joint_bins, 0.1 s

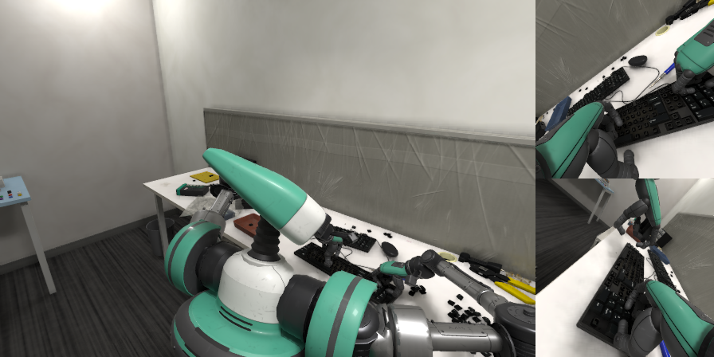R joints 121 68 -114 103 131 -46 -61, 542 -198 19, 5 14 -99, 27 95 15, 9, tips 17 30 106, 18 65 108, 7 43 74, -10 40 66, -21 39 59. L joints 136 22 -110 115 71 -73 98, 512 -22 84, 0 0 -100, -100 0 0, 28, tips 16 -17 107, 16 -76 108, 6 -43 75, -10 -40 66, -22 -39 59. Torso joints 107. Base. Camera -323 -322 702, 77 54 -33, 57 -82 -1

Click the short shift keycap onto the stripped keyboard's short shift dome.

130 129 129 129 127 127 130 25 128 128 128 128 128 128 128 128 128 128 128 128 128 128 128 128 128 128 128 128 128 128 73 128 128 128 128 128 128 128 128 128 128 128 128 128 128 128 128 128 128 128
